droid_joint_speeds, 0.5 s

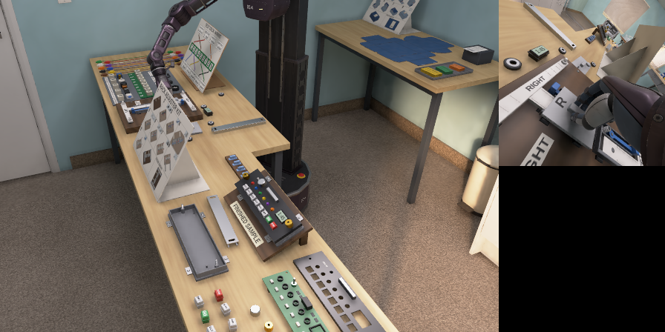R joints 45 46 -77 60 121 -41 -79, 485 -233 821, -2 6 -100, 47 88 4, 9, tips 14 25 104, 20 47 105, 4 47 105, -8 34 49, -17 32 45. Torso joints 791. Base. Camera 1772 1218 1707, -66 -50 -55, -60 80 0

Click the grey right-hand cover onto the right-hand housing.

[0.00, -0.01, 0.01, -0.02, 0.00, -0.01, -0.01, 0.83, -0.001, -0.038, 0.010, 0.004, 0.025, 0.007, 0.000, 0.023, 0.009, 0.000, 0.000, 0.000, 0.000, 0.000, 0.000, 0.001, 0.000, 0.000, 0.000]
